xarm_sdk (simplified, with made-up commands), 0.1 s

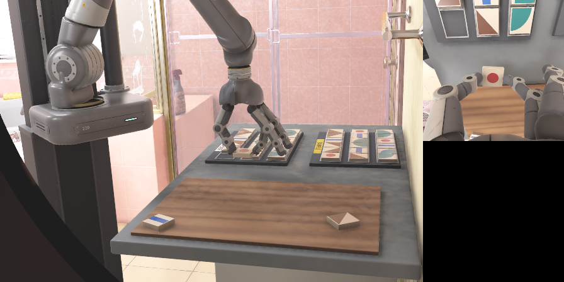R 366 309 76, 2 1 -100, 83 56 3, 43, tips 0 -35 176, 30 107 170, 0 31 178, -30 105 171. Base. Camera 1471 -527 472, -80 53 -26, 57 82 -6
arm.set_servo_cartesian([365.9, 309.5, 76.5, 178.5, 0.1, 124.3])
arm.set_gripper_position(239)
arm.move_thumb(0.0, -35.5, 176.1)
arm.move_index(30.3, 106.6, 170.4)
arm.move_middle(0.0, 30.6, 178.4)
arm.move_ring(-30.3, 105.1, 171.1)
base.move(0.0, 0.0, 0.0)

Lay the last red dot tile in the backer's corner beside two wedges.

arm.set_servo_cartesian([315.9, 323.5, 76.1, 178.8, 0.1, 125.7])
arm.set_gripper_position(155)
arm.move_thumb(0.0, -30.7, 175.1)
arm.move_index(30.3, 105.3, 171.0)
arm.move_middle(0.0, 24.0, 176.8)
arm.move_ring(-30.3, 105.9, 171.0)
